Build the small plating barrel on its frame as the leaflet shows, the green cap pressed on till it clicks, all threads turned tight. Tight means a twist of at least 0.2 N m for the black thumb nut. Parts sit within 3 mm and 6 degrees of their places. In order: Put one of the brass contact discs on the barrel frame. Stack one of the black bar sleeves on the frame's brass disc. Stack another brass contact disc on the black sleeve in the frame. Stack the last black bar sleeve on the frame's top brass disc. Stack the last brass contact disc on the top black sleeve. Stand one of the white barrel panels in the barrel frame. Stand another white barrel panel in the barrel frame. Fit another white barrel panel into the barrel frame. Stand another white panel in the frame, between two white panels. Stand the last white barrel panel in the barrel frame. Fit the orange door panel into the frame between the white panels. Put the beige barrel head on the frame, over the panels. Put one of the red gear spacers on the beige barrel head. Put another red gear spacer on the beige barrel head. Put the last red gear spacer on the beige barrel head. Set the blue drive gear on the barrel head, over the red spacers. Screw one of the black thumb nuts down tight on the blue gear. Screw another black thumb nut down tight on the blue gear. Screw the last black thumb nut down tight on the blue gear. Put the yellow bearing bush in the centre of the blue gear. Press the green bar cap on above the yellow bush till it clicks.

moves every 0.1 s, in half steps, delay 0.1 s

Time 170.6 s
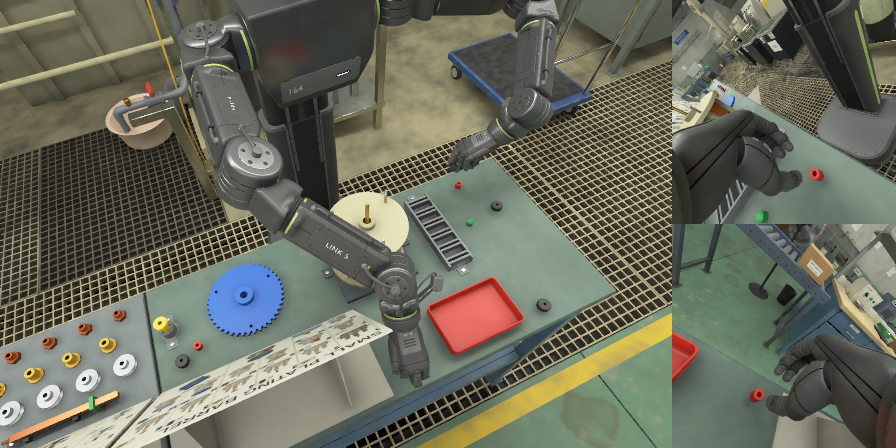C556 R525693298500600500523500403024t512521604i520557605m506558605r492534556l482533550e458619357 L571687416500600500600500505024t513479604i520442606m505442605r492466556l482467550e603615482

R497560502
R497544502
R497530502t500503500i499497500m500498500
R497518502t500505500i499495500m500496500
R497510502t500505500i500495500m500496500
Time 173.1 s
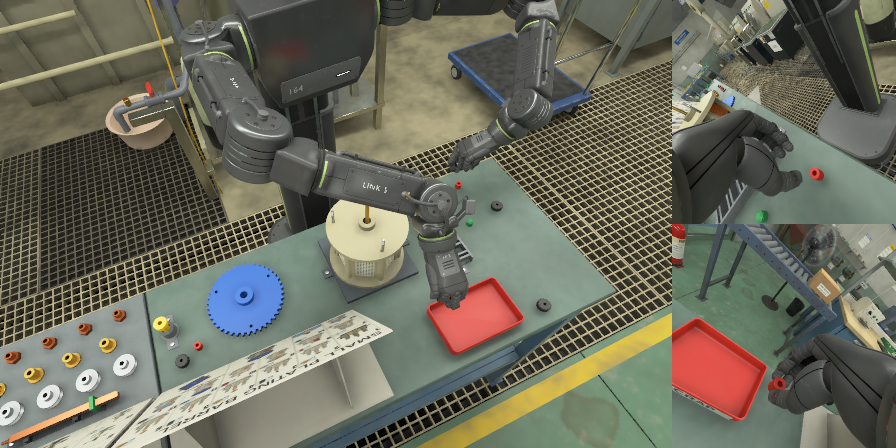C556 R543673328500600500531500405009t513528605i520550606m506549605r492535549l482535544e464605358 L571687416500600500600500505024t513479604i520442606m505442605r492466556l482467550e603615482

R458416603501492502500e459426496
R423430587501492502500e431428490
R394442569501492502500e409424490
R378458548503492500500e398430493
R376472532503492500500e395444495
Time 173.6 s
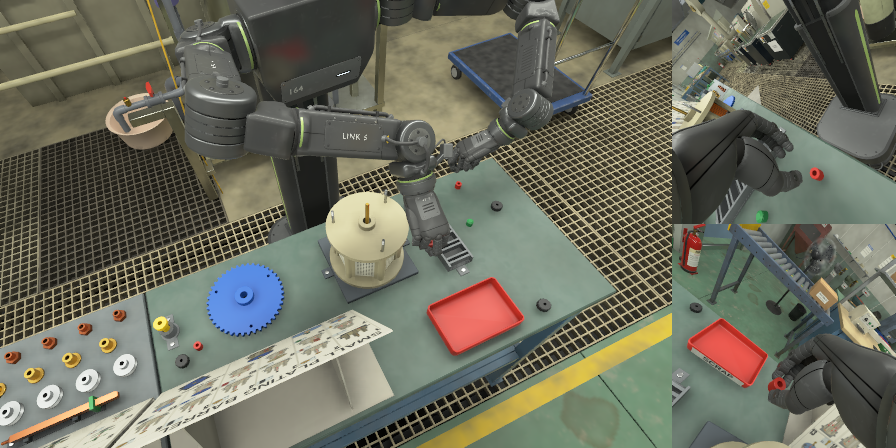C556 R533658345501600499536499407009t513528605i520550606m506549605r492536549l482535544e454591357 L571687416500600500600500505024t513479604i520442606m505442605r492466556l482467550e603615482

R391484519
R412492510501496502500 L498498501
R442496504
R468498502501498502500
R487498503t501507498m500499500
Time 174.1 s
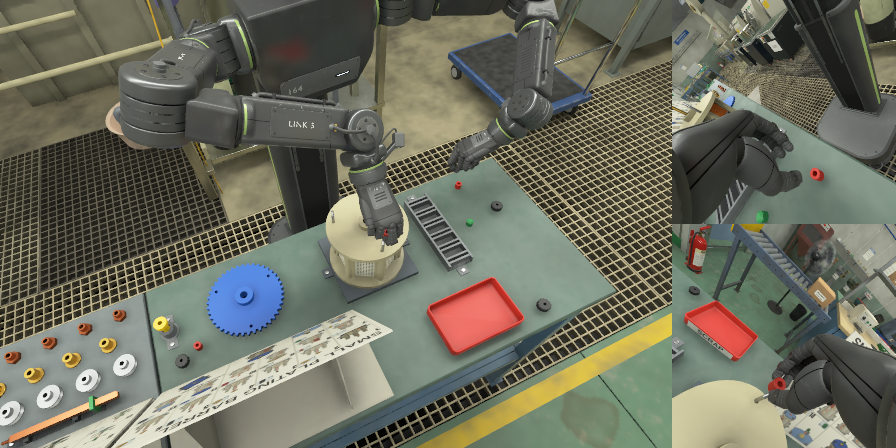C556 R515655348501600499539499408009t513528605i520550606m506549605r492536549l482535544e436583356 L571687416500600500600500505024t513479604i520442606m505442605r492466556l482467550e603615482

Rt500506498m499500500l500500501
R497500502501500502500r500499501
Ri499495499l500499501
Rt502506499m500499500
hold
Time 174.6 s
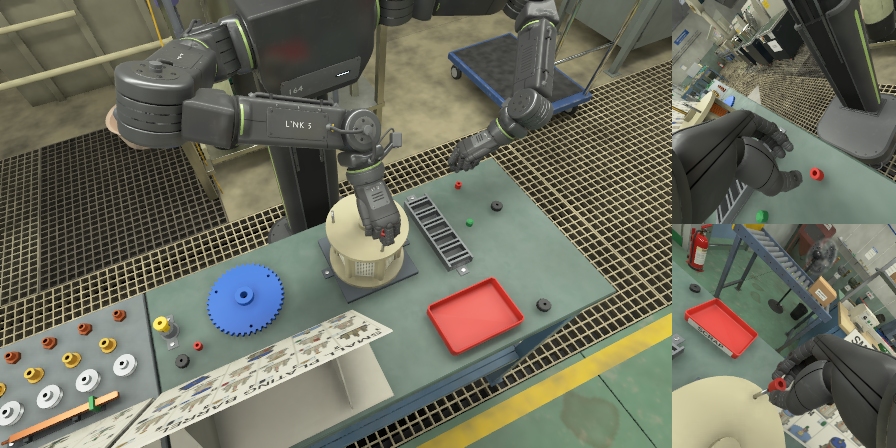C556 R514656349500600500540500408010t512528604i520550606m505550605r492535549l482534545e435583356 L571687416500600500600500505024t513479604i520442606m505442605r492466556l482467550e603615482

R497502500
R497506502
R497510502
R498512504i499494498
R497514500t501507498
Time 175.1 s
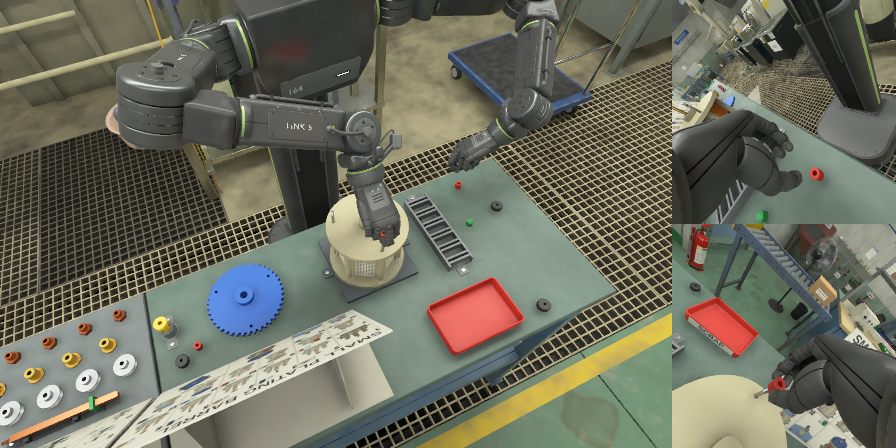C556 R514657349500600500540500408010t512527605i520550606m505550605r492535550l482534545e435584356 L571687416500600500600500505024t513479604i520442606m505442605r492466556l482467550e603615482

R496514498
R496514498
R496514501
R497520502t502507498
R497528502
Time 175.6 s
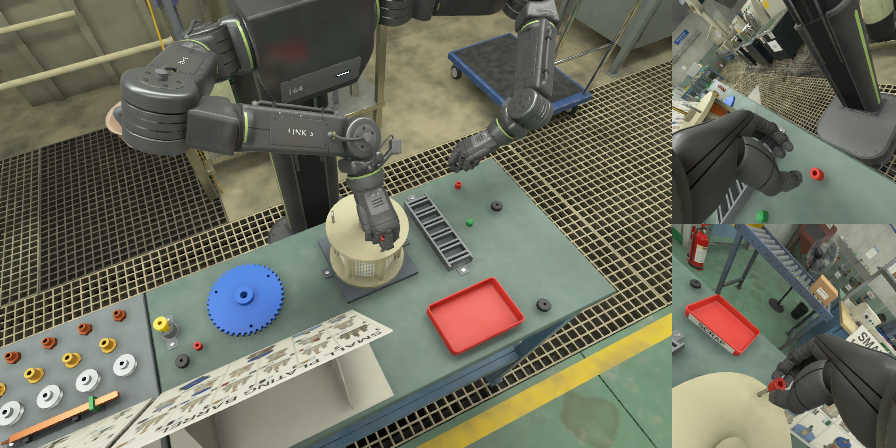C556 R514660348500600500540500408009t512528605i520549606m505550605r492535550l482534545e436585356 L571687416500600500600500505024t513479604i520442606m505442605r492466556l482467550e603615482

R496534501m500498499r500501499
R496536501e509518495
R497532500i499493497l500501499e509514495
R498524501
R497516502t502508498
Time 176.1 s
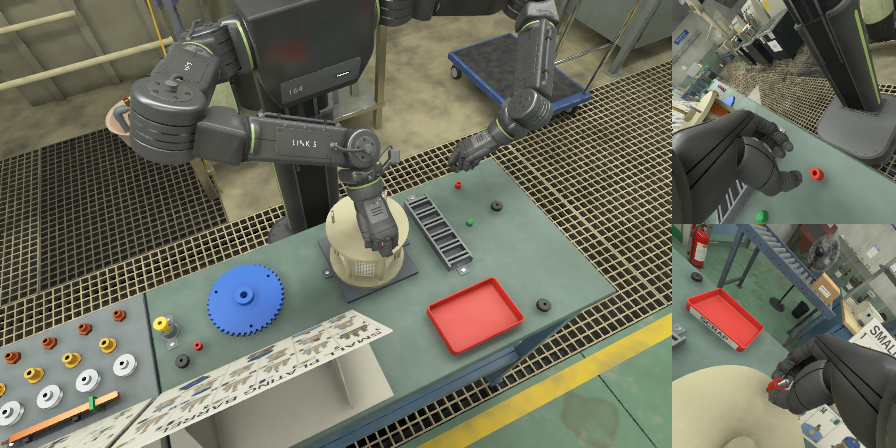C556 R514666348500600500540500408009t512527605i520549605m505549605r492536549l482535544e438589355 L571687416500600500600500505024t513479604i520442606m505442605r492466556l482467550e603615482

R497510502t501506499i499495499m500499500
Rt500502500i500499500m500499500
Rt500499500i500501500m500501500
R498500501t500499500m500501500
Rt500498500i500502500m500502500
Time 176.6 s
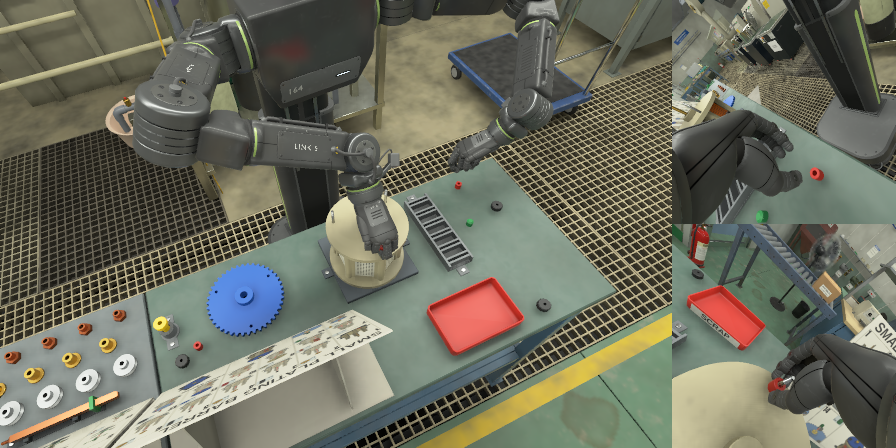C556 R514668348500600500540500408011t512526605i521550606m505550605r492536549l482535544e438590354 L571687416500600500600500505024t513479604i520442606m505442605r492466556l482467550e603615482

R498500501t500498500i500502500m500503500
Rt500495500i500507500m500506500r500500501l500500501
Rl500500502
Rt501497500i499504500r500497503l501498504
Rr500498503l500499503
